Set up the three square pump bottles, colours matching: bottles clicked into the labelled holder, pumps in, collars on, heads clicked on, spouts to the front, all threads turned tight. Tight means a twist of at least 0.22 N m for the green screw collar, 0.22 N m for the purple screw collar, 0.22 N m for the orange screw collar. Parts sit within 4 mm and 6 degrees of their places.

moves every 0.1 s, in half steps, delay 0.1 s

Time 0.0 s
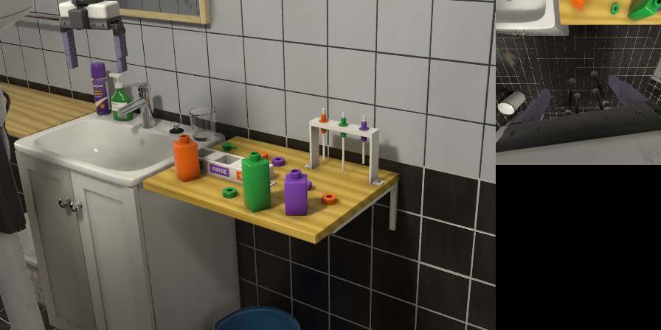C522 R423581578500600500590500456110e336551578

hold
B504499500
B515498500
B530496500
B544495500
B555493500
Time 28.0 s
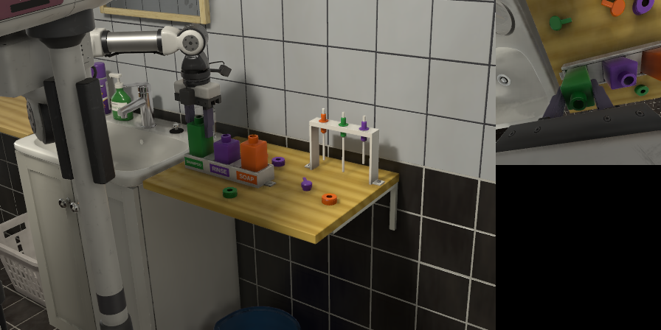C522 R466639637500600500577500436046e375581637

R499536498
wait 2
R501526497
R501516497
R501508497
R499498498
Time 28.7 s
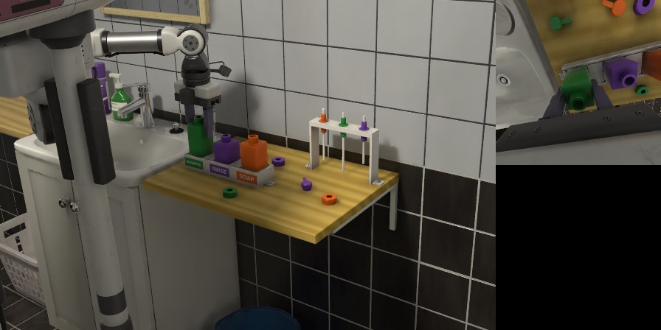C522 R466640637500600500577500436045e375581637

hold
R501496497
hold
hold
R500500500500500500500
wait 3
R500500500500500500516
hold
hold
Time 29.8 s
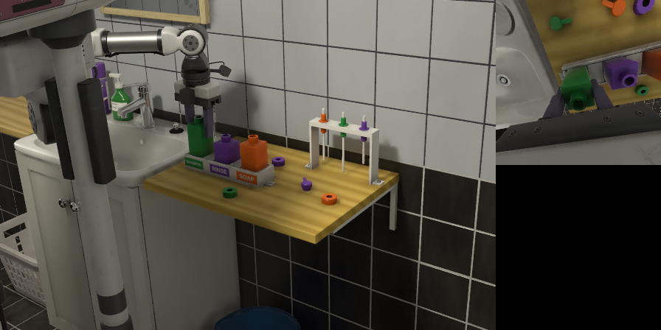C522 R466640637500600500577500436045e375581636

hold
hold
hold
R500494500
R499482498
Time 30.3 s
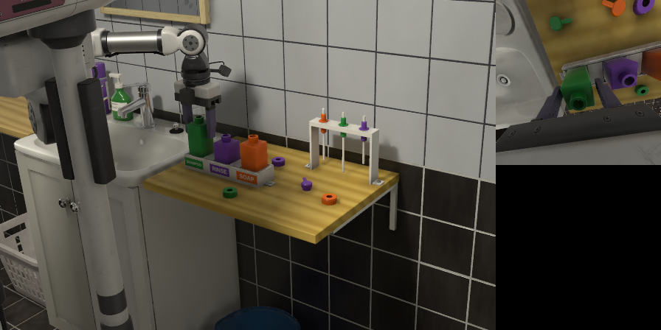C522 R466639637500600500577500436061e375581636

R501462497
R502442499
R512426497498500501464
R527426492
R552436484
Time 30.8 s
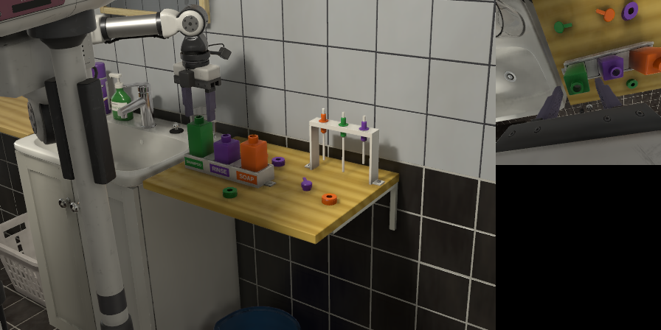C522 R468625636500600500577500436061e378574636

R582454477
R607470469
R622484464
R629488463
R631488462501500497500
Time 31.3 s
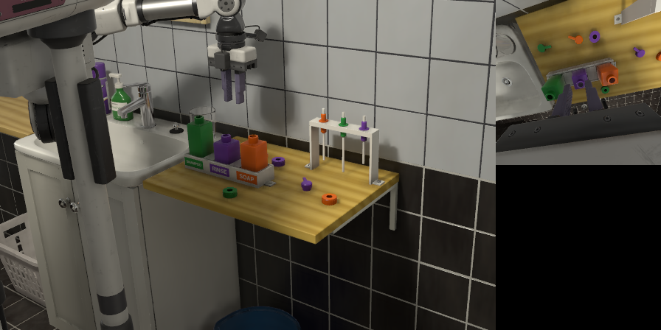C522 R494617629499600499577500436025e405568640

R632490462
R632490462
R632490462
R632488462
R627492464
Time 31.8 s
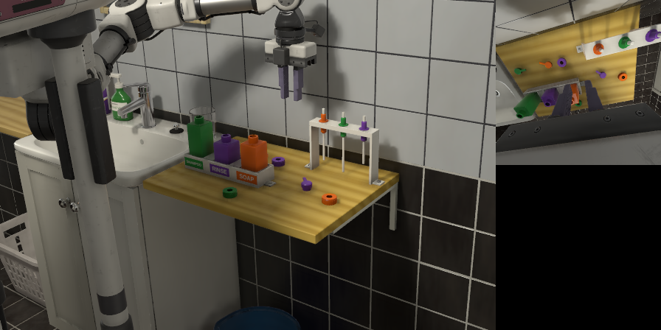C522 R524614620499600499577500436025e432566636

R616498469
R596508474
R569518483
R542524491
R519522498
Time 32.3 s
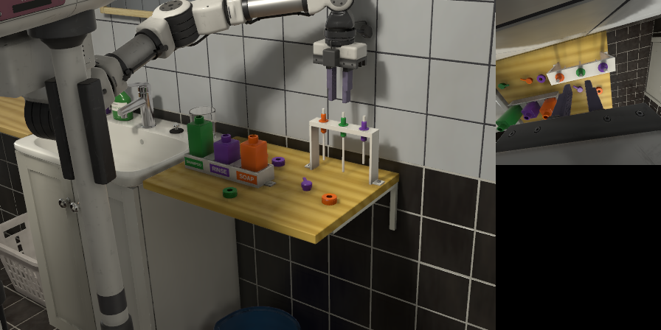C522 R548616613500600500577500436025e458568624

R506516499
hold
hold
hold
R499516503
R499532503
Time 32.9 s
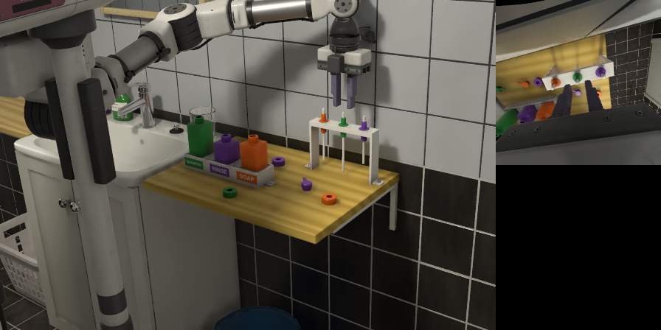C522 R550618612500600500577500436025e460570623

R499546503
R500546500500500500474
R501534502
R501518502
hold
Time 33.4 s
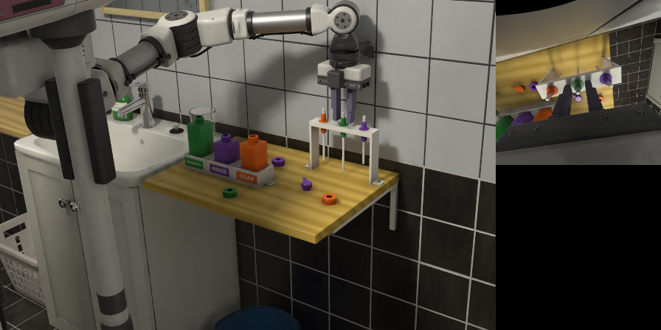C522 R550628613500600500577500436018e460575625

hold
hold
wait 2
R499486498
R499468498
R500438500
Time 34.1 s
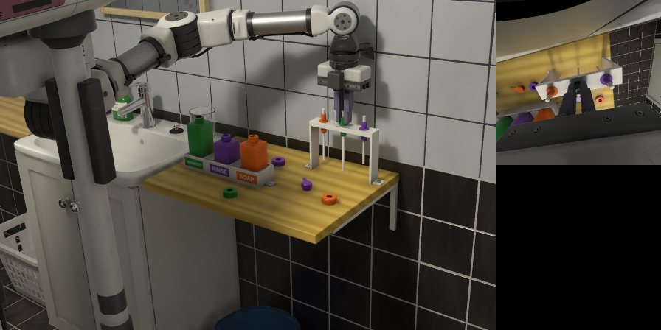C522 R550625613500600500577500436010e460573625

R500414500
R500390500
R499380498
R498384501
R494398501
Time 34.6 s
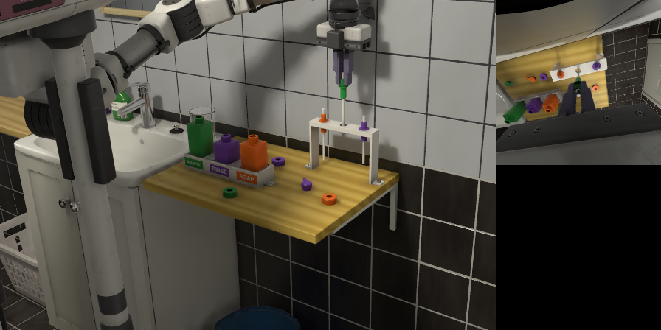C522 R550602613500600500577500436010e461564621

R477422507
R455446512
R424470523
R399486530
R379496535
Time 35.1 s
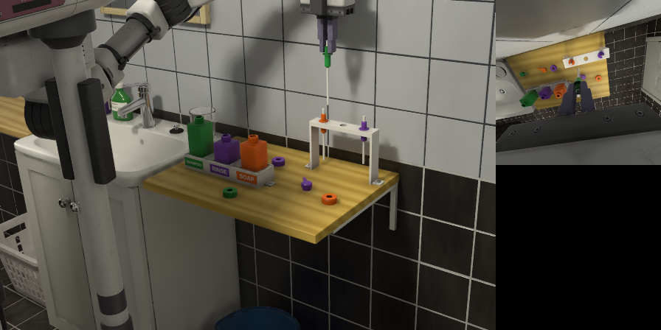C522 R536587617501600501577500436010e449555624

R371502537e372492552
R368506538e368496543
R368506538
R368506538
R367506537
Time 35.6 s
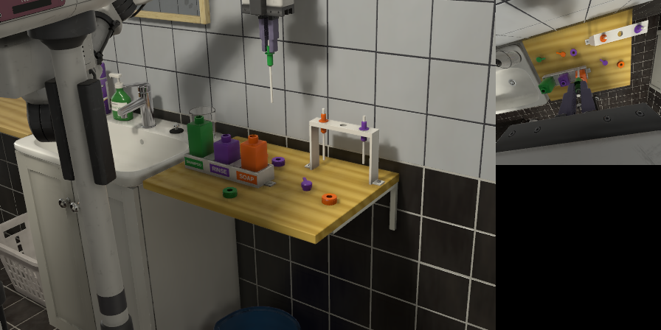C522 R503587626501600500577500436010e416555634

R367506537
R369508538
R379512535
R395518530e400524490
R424524523
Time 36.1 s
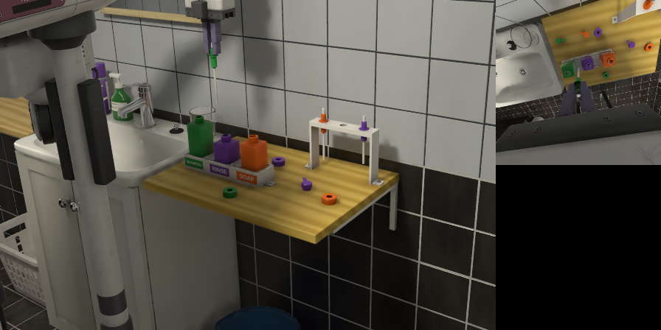C522 R475589634501600500577500436010e391559635

R450526515
R475524508e472508493
R490518502e485494492
R500510500e495490494
hold
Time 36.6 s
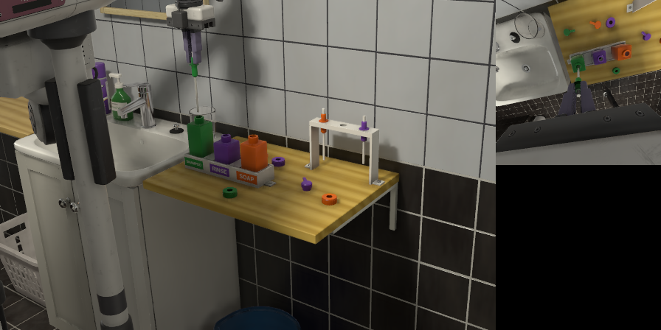C522 R466595637500600500577500436010e379562633

hold
hold
R501514502
R501534502
R501566502
R501588502
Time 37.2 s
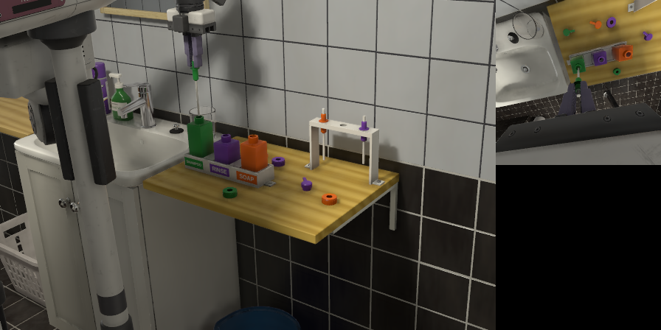C522 R466598637500600500577500436010e378563633

R501596502
R500586500
R500566500
R500546500
R500536500
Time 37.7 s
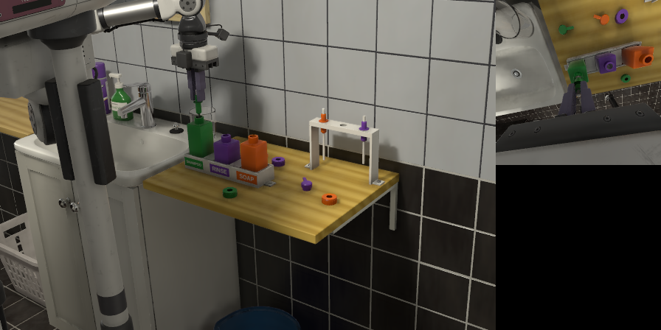C522 R466619638500600500577500436010e376574635

R500538500
R501532502
R500518500
R500510500
hold
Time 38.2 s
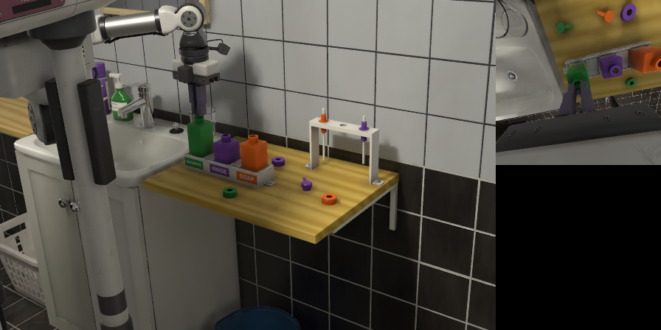C522 R466626638500600500577500436010e375578636

hold
R500500500
hold
hold
hold
R500500500500500500515
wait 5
R500496500
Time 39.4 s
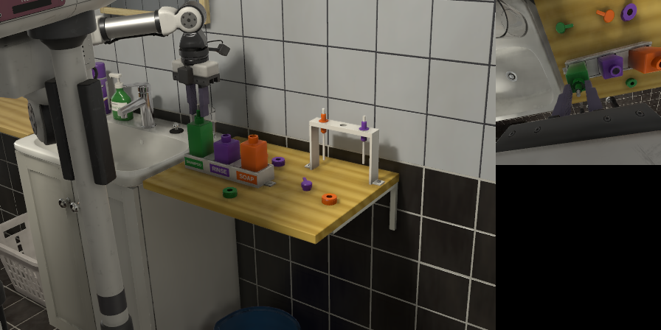C522 R466627638500600500577500436025e375578636

R500486500
R500470500
R504452498
R514440498
R532440494
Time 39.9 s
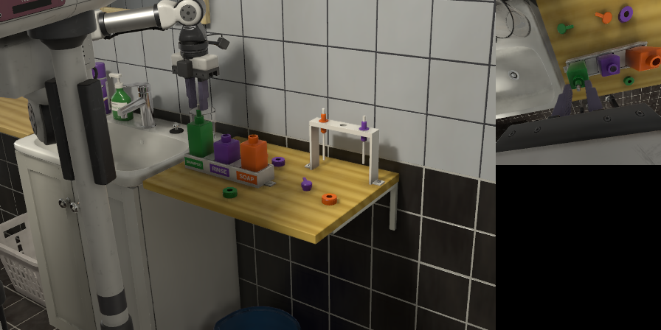C522 R466621637500600500577500436025e376575636

R558452488
R588470480
R612486476
R627498473
R632504471
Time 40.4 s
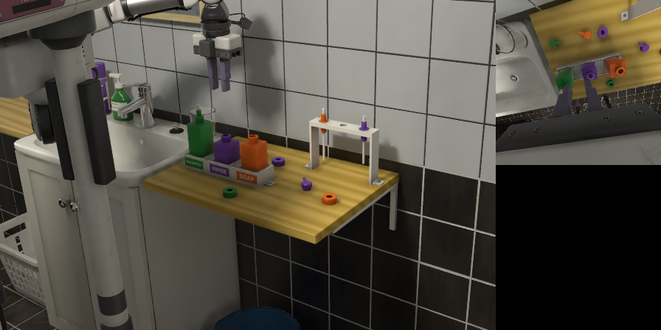C522 R483611634500600500577500436025e393568639

R634504470
R635504472
R635504472
R630508471
R620512474
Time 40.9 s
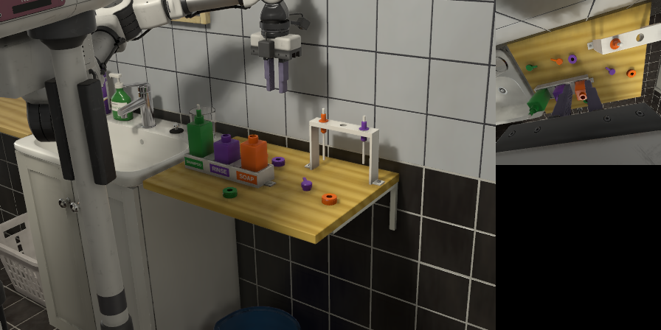C522 R520612625500600500577500436025e434567636

R601518479
R571524486
R543528493
R519524498
R506516499
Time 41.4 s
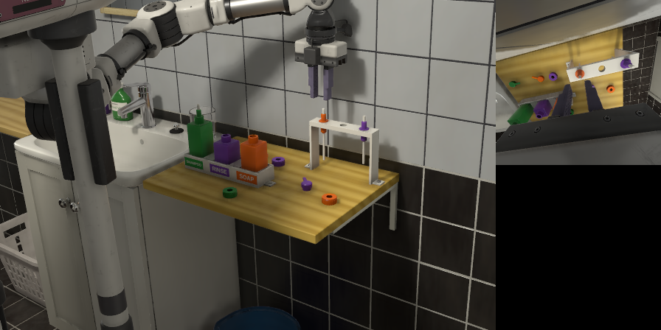C522 R539616621500600500577500436025e449570630

R501508502
hold
hold
hold
R498516501
R499532503
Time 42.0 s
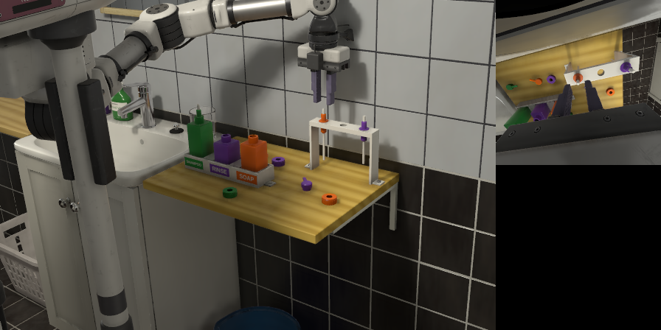C522 R540618621500600500577500436025e449571630

R499546503
R501546502500500500475
R500534500
R500516500
R500504500
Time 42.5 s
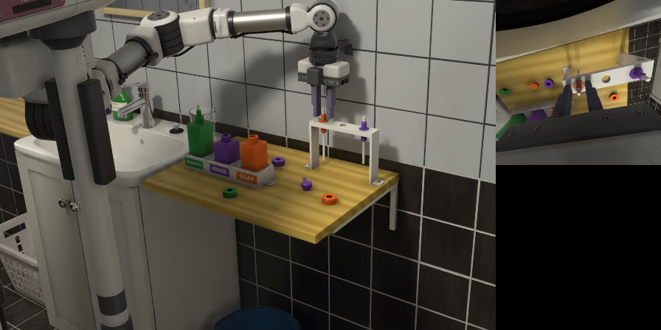C522 R540628621500600500577500436015e449575632

hold
hold
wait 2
R500486500
R500468500
R500436500
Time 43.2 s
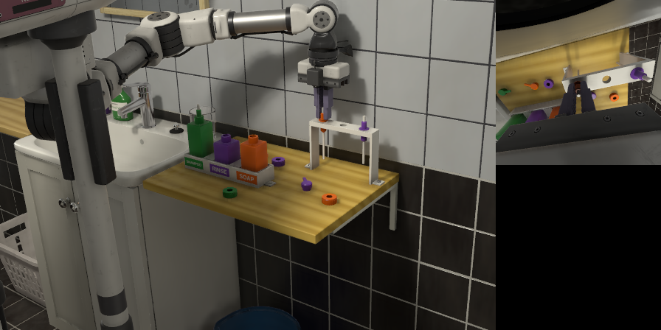C522 R540625622500600500577500436010e449574631

R500412500
R500390500
R496386497
R487400495
R469424490
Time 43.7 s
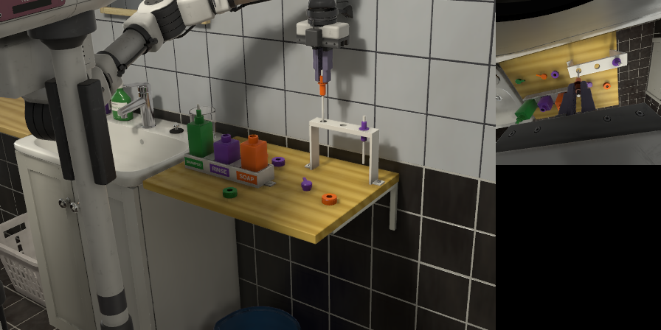C522 R539600621500600500577500436010e450562627

R440456486
R415480479
R390500473
R377512470
R377522470e388500529
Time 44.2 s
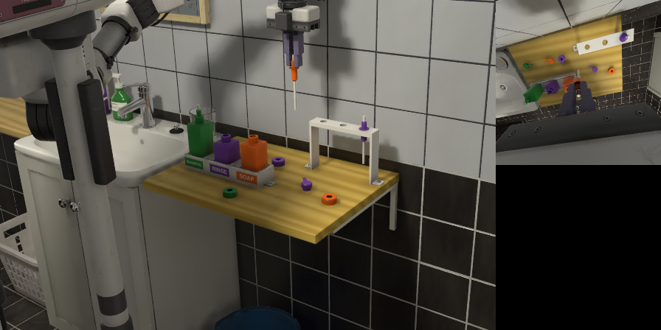C522 R517595616501600501577500436010e429558634

R390528473
R417532479
R447534485
R474530492
R490522498
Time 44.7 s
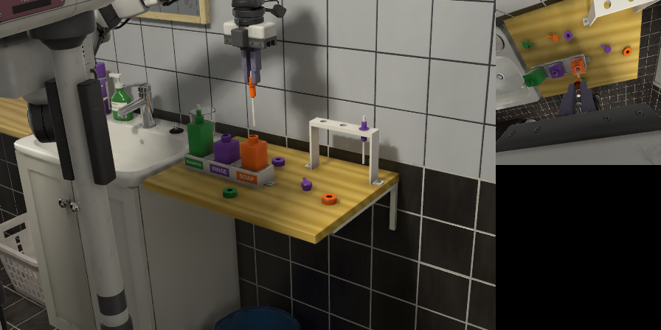C522 R498602611500600500577500436010e412561637

hold
R500504500
hold
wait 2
R500514500
R502530499
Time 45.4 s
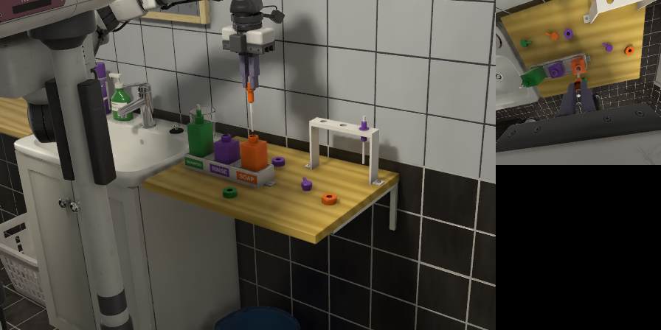C522 R498604611500600500577500436010e412562638

R503558501
R503578501
R500582500
R500570500
R500552500
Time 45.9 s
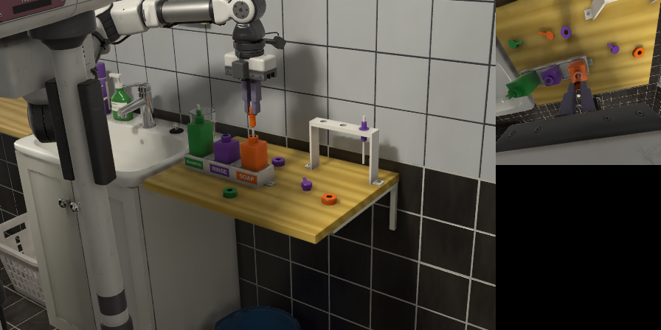C522 R498620611500600500577500436010e412568640

R500540500
R500532500
R500530500
R500526500
R500518500
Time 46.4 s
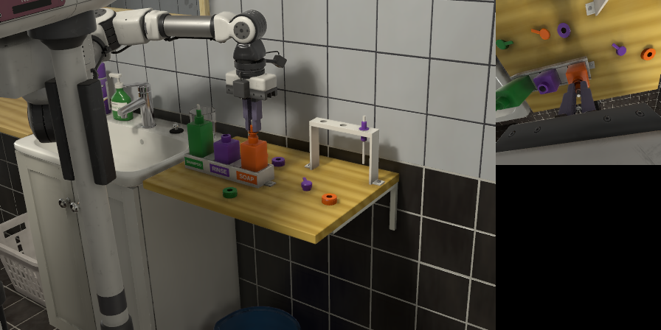C522 R498630611500600500577500436010e412574641

R500508500
hold
hold
R500500500500500500515
hold
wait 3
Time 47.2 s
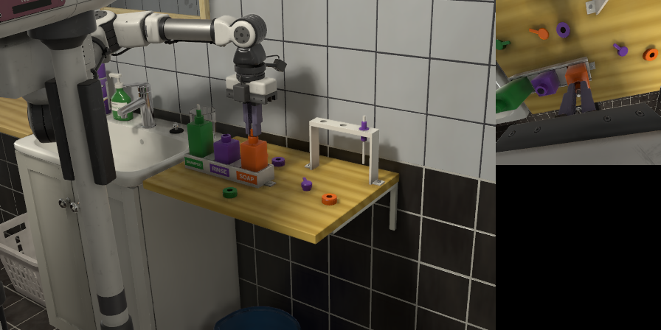C522 R498631611500600500577500436010e412574641

hold
R500494500
R500482500
R500464500
R503446501
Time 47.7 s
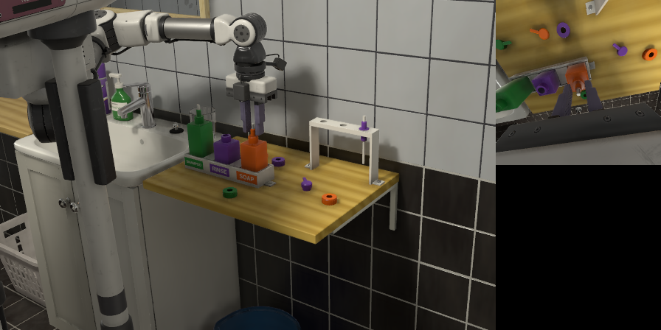C522 R498629611500600500577500436025e412573641

R517436499
R539438495
R569452492
R597470490
R618484488
